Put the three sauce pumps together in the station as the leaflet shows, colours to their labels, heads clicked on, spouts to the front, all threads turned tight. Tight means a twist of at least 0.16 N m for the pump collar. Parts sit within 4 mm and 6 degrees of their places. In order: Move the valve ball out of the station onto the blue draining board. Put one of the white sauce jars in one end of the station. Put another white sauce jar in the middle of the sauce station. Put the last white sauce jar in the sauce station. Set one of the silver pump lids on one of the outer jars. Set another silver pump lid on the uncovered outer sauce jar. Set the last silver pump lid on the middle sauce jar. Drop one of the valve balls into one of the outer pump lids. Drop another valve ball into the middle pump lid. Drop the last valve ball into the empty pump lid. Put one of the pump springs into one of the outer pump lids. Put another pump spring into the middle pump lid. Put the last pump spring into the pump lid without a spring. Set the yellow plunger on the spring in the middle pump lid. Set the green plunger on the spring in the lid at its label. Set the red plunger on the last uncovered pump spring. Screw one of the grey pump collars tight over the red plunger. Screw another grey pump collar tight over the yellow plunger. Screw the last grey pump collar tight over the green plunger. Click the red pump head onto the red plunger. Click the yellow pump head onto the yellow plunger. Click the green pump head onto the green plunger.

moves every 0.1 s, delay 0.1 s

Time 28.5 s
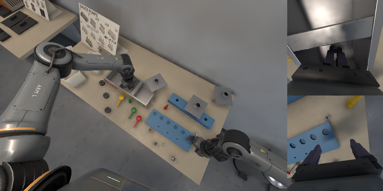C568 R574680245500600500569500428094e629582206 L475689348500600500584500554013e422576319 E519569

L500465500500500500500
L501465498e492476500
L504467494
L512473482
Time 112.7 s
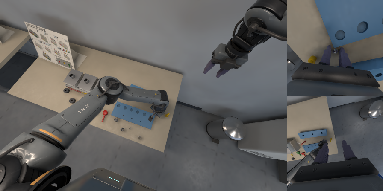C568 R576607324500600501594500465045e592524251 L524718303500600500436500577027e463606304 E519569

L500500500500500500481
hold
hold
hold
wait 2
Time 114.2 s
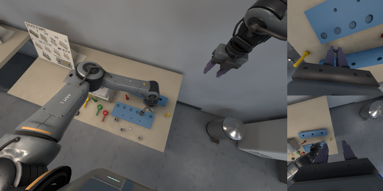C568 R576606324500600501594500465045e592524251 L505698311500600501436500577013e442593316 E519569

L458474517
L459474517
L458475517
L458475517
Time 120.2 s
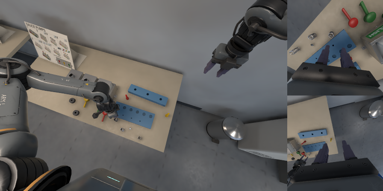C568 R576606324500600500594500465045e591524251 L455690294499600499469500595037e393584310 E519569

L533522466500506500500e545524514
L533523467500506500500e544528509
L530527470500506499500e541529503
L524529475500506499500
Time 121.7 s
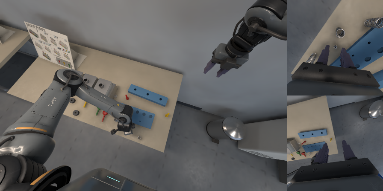C568 R576606324500600501594500465045e591524251 L474710274500600500482500598037e420604311 E519569

L499517500
L500513501
L500508501
hold
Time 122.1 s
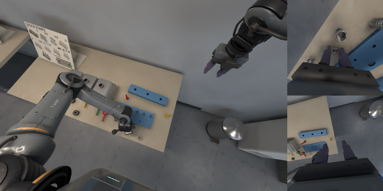C568 R576606324500600501594500465045e591524251 L473717274500600500482500598027e420607310 E519569

L500500500
L500500500500500500481
hold
hold
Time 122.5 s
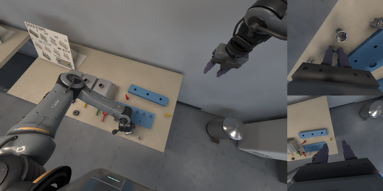C568 R576606324500600501594500465045e591524251 L473717274500600500482500598014e420607310 E519569

hold
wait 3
L498485502e497489505
L495470506e492479509
L488462516e482472509
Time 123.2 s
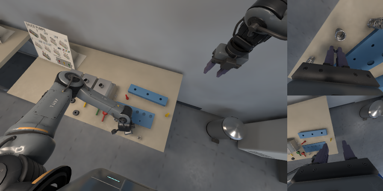C568 R576606324500600501594500465045e591524251 L472711275500600500482500598013e419603312 E519569

L482461524500500500500e472468507
L476466532e464466503
L472472537
L471476539
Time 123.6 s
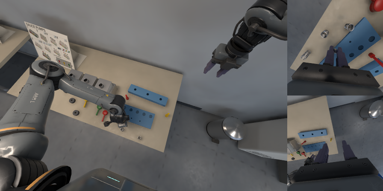C568 R576606324500600501594500465045e591524251 L463696288500600500482500598013e403588313 E519569

L471479540
L471480541
L470480541
L470480541e473480486
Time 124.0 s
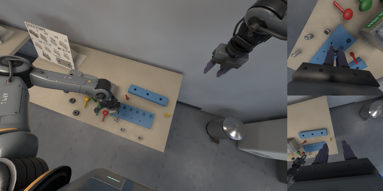C568 R576606324500600501594500465045e591524251 L450686306500600500483500598013e387578307 E519569

L470481541e478482487
L469481540e481485487
L468481539e482487487
L466482539e485490488
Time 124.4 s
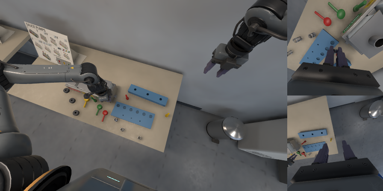C568 R576606324500600501594500465045e592524251 L436678325500600500483500598013e377571302 E519569

L464485537e485492487
L460489533e487494489
L456492529e487496489
L453495527e489497488
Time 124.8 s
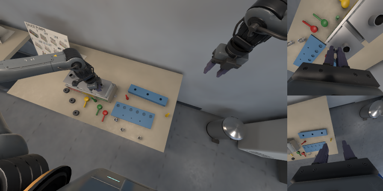C568 R576606324500600501594500465045e591524251 L419672340500600500483500598013e371568296 E519569

L451497525
L451497524
L452497524
L452497524
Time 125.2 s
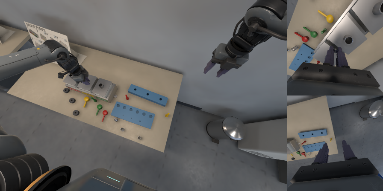C568 R576606324500600501594500465045e591524251 L398671351500600500483501598013e368568293 E519569

L452497524
L452498525
L452500525e512500512
L454505523e517504516
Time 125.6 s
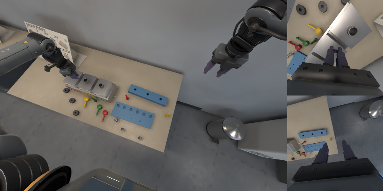C568 R576606324500600501594500465045e591524251 L376670362501600499483501598013e371568296 E519569

L458509521
L474516513501500500500
L490519506
L497512501
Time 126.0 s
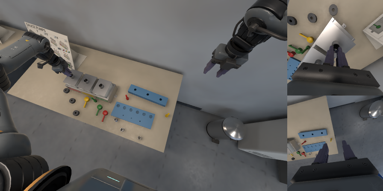C568 R576607324500600501594500465045e591524251 L364676368501600500483500599013e379574302 E519569

L499504500
hold
hold
L501500500
hold
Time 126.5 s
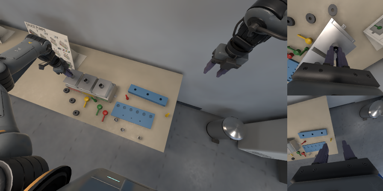C568 R576606324500600501594500465045e591524251 L364677368501600500483500598013e379575302 E519569

hold
hold
L500500500500500500511
hold
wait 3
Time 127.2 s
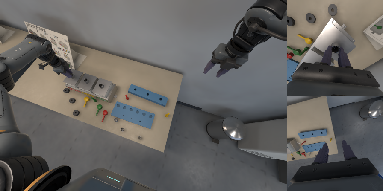C568 R576606324500600501594500465045e591524251 L364677369501600500483500598024e379575302 E519569

hold
hold
hold
hold
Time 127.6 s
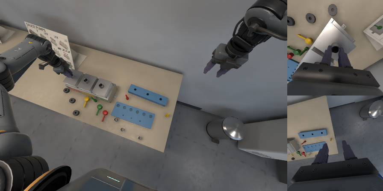C568 R576606324500600501594500465045e591524251 L364677368501600500483500598024e379575302 E519569

hold
L509493495
L520486489500500500520
L530486482
L539490477
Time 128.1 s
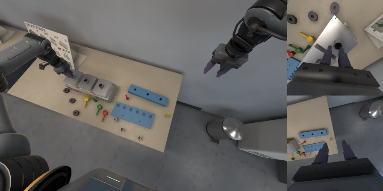C568 R576606324500600501594500465045e591524251 L370673365500600500483500598024e372571297 E519569

L544495474
L545499474
L545500474499500500500
L545501474
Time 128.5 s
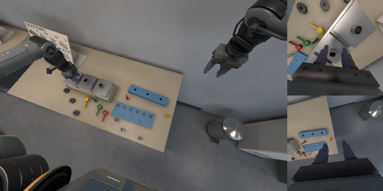C568 R576606324500600501594500465045e591524251 L389671354500600501483499598044e366570291 E519569

L545501474
L545501474
L545501474
L544502473e507498509
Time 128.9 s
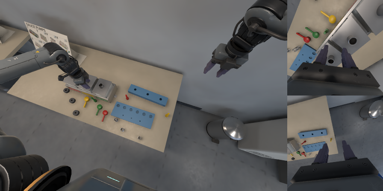C568 R576606324500600500594500465045e591524251 L409672342500600500483500598044e367571292 E519569

L541504470
L537507467
L533512462
L530515461
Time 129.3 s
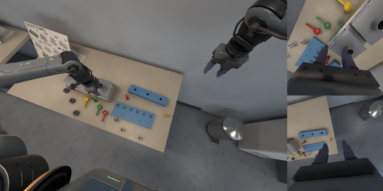C568 R576606324500600501594500465045e591524251 L426674328500600500483500598044e370571295 E519569

L528516460
L526517459
L525518458
L525518458e520514514
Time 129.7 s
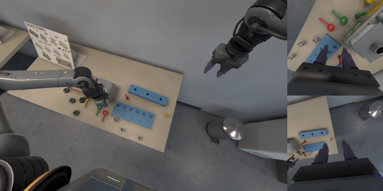C568 R576606324500600501594500465045e591524251 L438681309500600500483500598044e376577300 E519569

L525517458e523514516
L525517459e528518516
L524518459
L525519459
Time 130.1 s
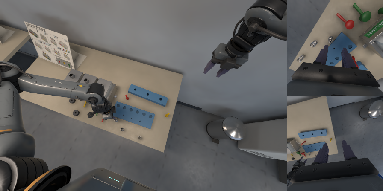C568 R576606324500600500594500465045e591524251 L449689291500600500483500598044e388585307 E519569

L523521462
L520523466
L515520475
L510514485
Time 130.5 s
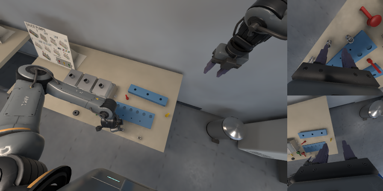C568 R576606324500600500594500465045e591524251 L458699274500600500483500598044e401597310 E519569

L504507493
hold
hold
L500500501
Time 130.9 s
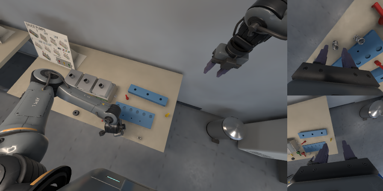C568 R576606324500600501594500465045e591524251 L460701272500600500483500598044e403599309 E519569

hold
hold
hold
L500510500500500501493e505504500
L500519500500500501490e506508499
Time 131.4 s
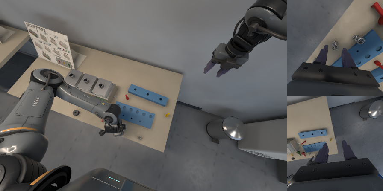C568 R576606324500600501594500465045e591524251 L460703272500600500482500598044e404600309 E519569

L501521500e503509497
L500517500e501508497
L500509500
hold
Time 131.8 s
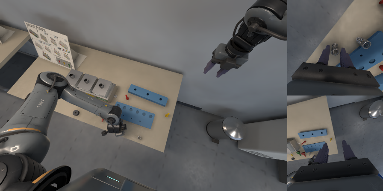C568 R576606324500600500594500465045e591524251 L460710272499600500483500598034e405603308 E519569

hold
L500500501500500500479
hold
hold
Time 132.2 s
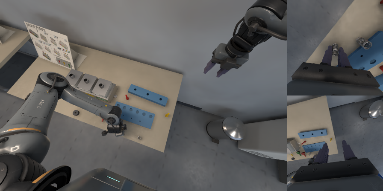C568 R576606324500600501594500465045e591524251 L460710272499600500483500598022e405603308 E519569

L500500500
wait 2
L498485502
L495470507
L490462516
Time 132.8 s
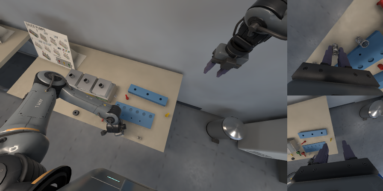C568 R576606324500600501594500465045e591524251 L459704273500600500483500598022e402599309 E519569

L485460525500500500500e475465502
L480464533e468463496
L476471538e463467489
L475476541e464471485
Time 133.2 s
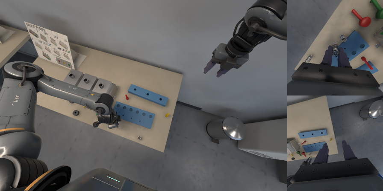C568 R576606324500600501594500465045e591524251 L451688287500600500483500598022e388584307 E519569

L475478542
L475478543
L474479543
L474479543
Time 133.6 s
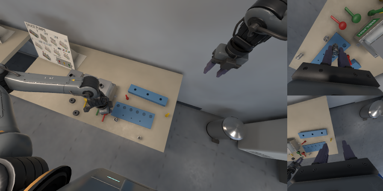C568 R576606324500600501594500465045e592524251 L440679306500600500483500598022e375575300 E519569

L474479543
L473479543
L471480542
L468483540
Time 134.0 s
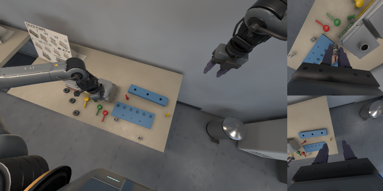C568 R576606324500600501594500465045e592524251 L428669325500600500483500598022e369570294 E519569

L464486538e492492492
L459490534e493493491
L456493530
L454496528
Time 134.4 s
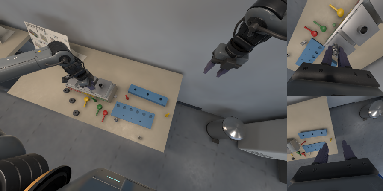C568 R576606324500600501594500465045e591524251 L410664341500600500483500598022e366568290 E519569

L453496527
L453496527
L453497527
L453497527
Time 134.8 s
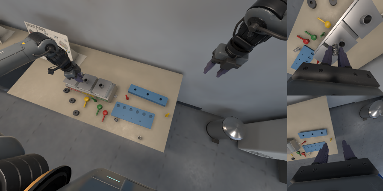C568 R576606324500600501594500465045e591524251 L390663353500600500483500598022e365568290 E519569

Re500500500 L454497527501500500500e509497511
L455501527
L458504525
L468508518
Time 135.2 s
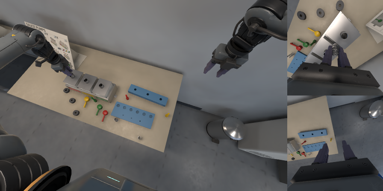C568 R576606324500600501594500465045e592524251 L370663365501600500483500598022e371568296 E519569

L479508513
L489505507
hold
hold
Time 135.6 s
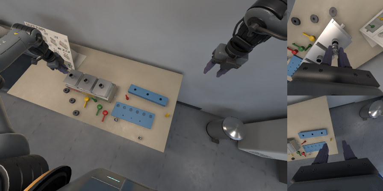C568 R576606324500600501594500465045e591524251 L364665369500600500483500599022e375570300 E519569

hold
hold
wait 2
L501504500
L502510500499500500500
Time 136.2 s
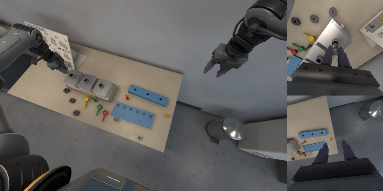C568 R576606324500600501594500465045e591524251 L364665369500600501483499598022e375571300 E519569

L501514500
L501517500
L500516500
L500515500
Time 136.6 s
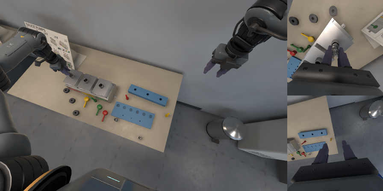C568 R576606324500600501594500465045e591524251 L365672369500600499483501598022e378574302 E519569

L500515500
L500513500
L500508501
hold
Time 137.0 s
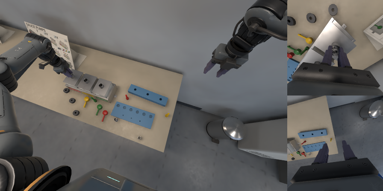C568 R576606324500600501594500465045e591524251 L365678369500600500483501598022e380577303 E519569

hold
hold
L500500500500500500510
hold
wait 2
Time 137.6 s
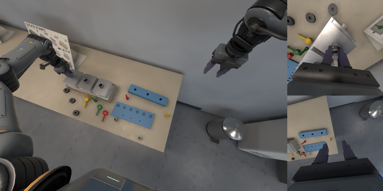C568 R576606324500600501594500465045e591524251 L365678369500600500483500598031e380577303 E519569

hold
hold
L510491495
L521482489500500500513
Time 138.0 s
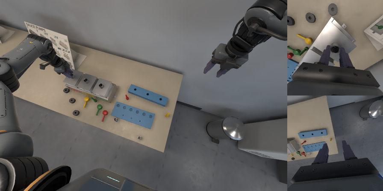C568 R576606324500600501594500465045e591524251 L366677368500600500483500598032e378576302 E519569

L532483484
L542488479e481487483
L548492476
L549495476
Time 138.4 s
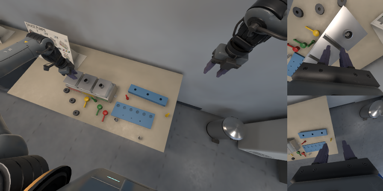C568 R576607324500600501594500465045e591524251 L383671359500600500483500598043e369570294 E519569

L549497476
L549497476
L549498475
L548499475
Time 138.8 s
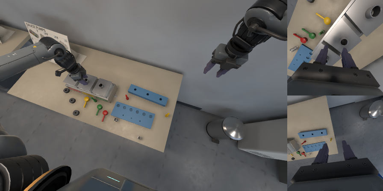C568 R576607324500600501594500465045e592524251 L405669348500600500483500598045e368571293 E519569

L544503470e504500505
L539507465e502500502
L534512460e502504502
L529516458e501506501
